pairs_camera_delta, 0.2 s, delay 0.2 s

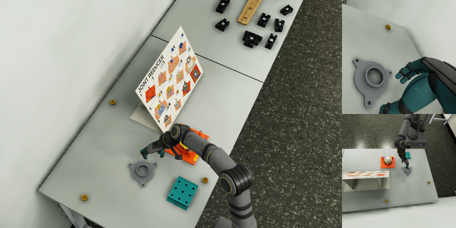R -74 179 1628, -4 50 87, -100 4 -6, 53, tips 13 6 105, 18 72 105, 4 72 105. Base. Camera 1598, 4 -50 -86

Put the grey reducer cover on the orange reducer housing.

position x=-48 y=+46 z=+16 rotation rx=-0.2 ry=-4.7 rz=-7.6 grip=+1 thumb thumb_x=+0 thumb_y=+0 thumb_z=+0 index index_x=+0 index_y=+0 index_z=+0 middle middle_x=+0 middle_y=+0 middle_z=+0
